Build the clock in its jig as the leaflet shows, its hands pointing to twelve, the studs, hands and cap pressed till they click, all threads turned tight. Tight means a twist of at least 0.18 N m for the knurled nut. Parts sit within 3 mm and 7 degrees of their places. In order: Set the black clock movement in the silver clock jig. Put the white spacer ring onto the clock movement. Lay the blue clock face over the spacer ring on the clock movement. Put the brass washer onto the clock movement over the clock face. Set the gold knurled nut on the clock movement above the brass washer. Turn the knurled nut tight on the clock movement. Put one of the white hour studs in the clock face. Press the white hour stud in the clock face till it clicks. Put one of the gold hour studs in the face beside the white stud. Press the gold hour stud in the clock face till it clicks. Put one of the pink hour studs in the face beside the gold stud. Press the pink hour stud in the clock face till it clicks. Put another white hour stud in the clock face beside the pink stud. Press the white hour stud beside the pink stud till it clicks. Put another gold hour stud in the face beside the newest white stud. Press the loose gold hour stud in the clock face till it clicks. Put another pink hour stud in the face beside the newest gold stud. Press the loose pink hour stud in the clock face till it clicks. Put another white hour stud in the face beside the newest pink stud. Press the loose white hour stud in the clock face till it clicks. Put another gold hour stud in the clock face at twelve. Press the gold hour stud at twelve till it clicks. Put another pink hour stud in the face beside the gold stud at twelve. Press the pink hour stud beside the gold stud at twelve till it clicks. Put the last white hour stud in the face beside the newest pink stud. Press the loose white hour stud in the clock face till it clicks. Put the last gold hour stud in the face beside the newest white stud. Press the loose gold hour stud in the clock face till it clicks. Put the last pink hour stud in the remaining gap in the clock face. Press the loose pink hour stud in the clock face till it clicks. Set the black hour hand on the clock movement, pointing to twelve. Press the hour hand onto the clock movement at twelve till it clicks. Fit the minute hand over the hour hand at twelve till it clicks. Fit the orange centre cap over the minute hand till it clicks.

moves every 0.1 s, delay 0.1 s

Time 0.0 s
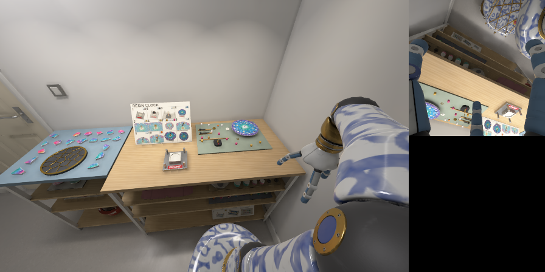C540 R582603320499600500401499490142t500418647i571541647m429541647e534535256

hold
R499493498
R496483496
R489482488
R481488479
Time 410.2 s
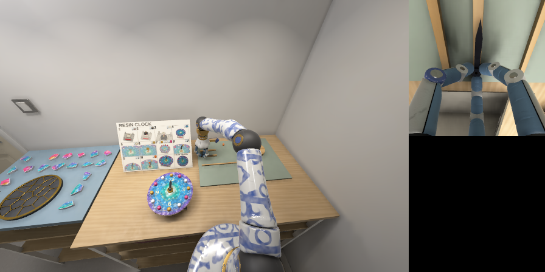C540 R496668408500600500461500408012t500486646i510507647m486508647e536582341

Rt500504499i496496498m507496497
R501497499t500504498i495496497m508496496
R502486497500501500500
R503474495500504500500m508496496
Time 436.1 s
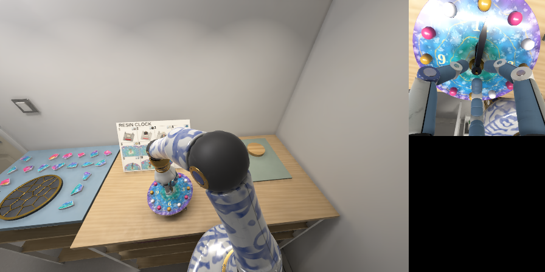C540 R457650339500600500596500472027t500477647i519511647m482511647e505544290

R500496501
R500492501
R500490500
R500491499
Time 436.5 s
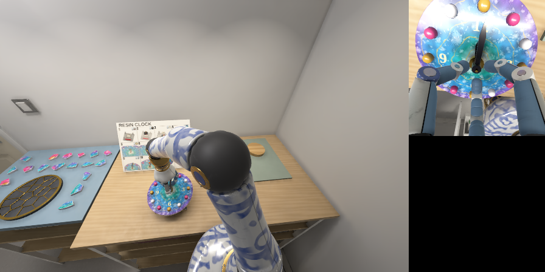C540 R457647339500600500596500472026t500479646i518511647m482510646e506543289

R500494500
hold
hold
hold
R506489506500498500500
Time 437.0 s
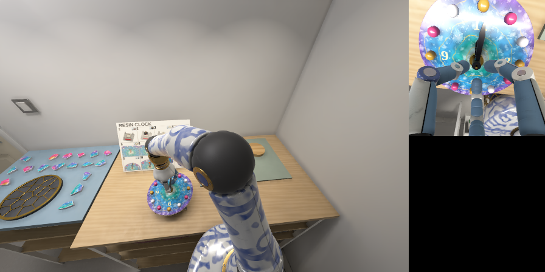C540 R457645339500600500596500472026t500479646i518511647m482510646e506543288

R514479514501495500500
R527484526502491500500
R536496535502488500500
R540502540501486500500
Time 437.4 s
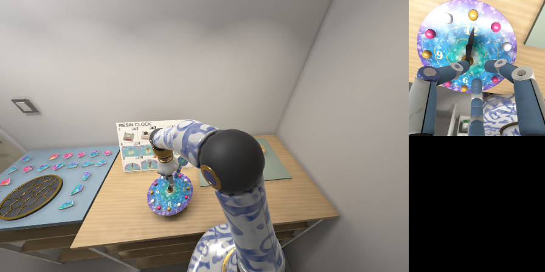C540 R465640347500600502598501481026t500479646i518511647m482510646e511542290

R541503540502486499500
R541504540502486499500
R539505541502486499500
R538506542503486499500
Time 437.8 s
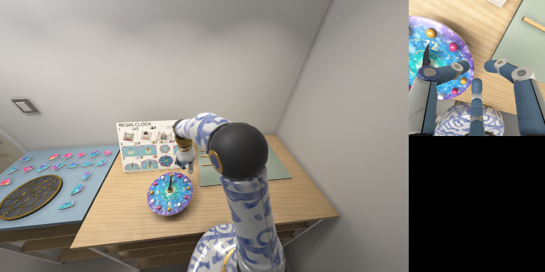C540 R480641362500600503600500499026t500479646i518511647m482510646e513543295

R537507542503486499500
R537509543503486499500
R536511544502486499500
R534512545502486498500
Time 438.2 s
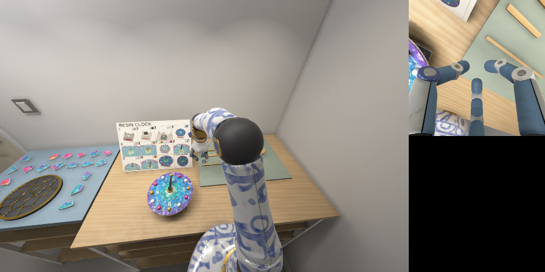C540 R496644380499600507598499520026t500479646i518511647m482510646e516547306

R532513545503486498500
R531515546503486499500
R529515545503486499500
R529516546503486498500
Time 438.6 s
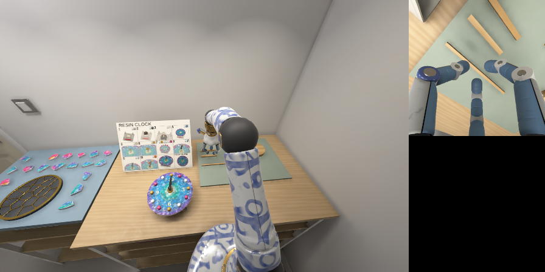C540 R510650400500600509592497539026t500479646i518511647m482510646e520556320

R529516546503486498500
R529516546503487499500
R529516547503486499500
R529516547503486498500
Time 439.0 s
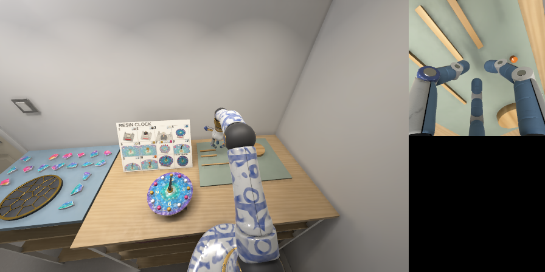C540 R523656420500599512582493557026t500479646i518511647m482510646e526571334

R526515543503487498500
R516510527503492498500
R506504511
R499499501501500500500
